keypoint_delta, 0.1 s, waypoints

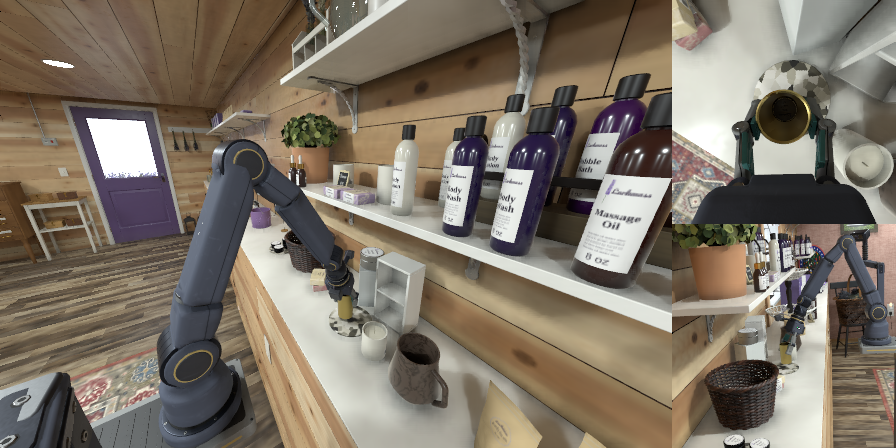R 31 452 601, 18 88 45, 93 0 -36, 49. Camera 540, 0 32 95, 100 0 0

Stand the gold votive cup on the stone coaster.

R499500500508499497491499504
